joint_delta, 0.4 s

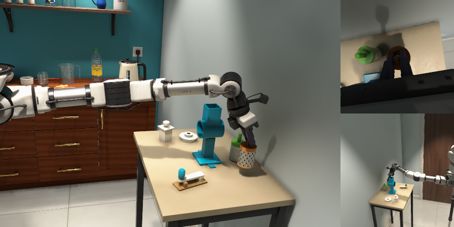R joints 5 92 74 38 -64 -77 150, 984 -297 978, 46 -10 -88, -20 -98 0, 13. Torso joints 611. Base. Camera 278 -955 1417, 47 80 -37, 87 -48 7

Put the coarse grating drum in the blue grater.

R452486504598509517364489 T502 B500500500
